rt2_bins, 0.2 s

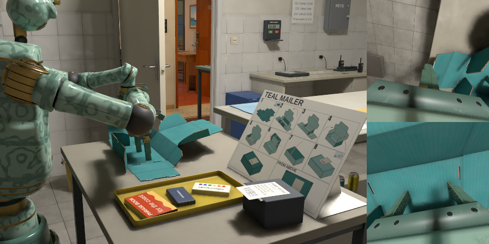R 484 -42 16, 10 0 -100, -2 -100 0, 95. L 521 236 79, 0 4 -100, -7 -100 -4, 0. Base. Camera 13 -1315 478, 44 87 -25, 89 -45 0

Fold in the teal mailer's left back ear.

0 128 128 128 128 128 128 33 129 141 114 128 128 128 255 128 128 128
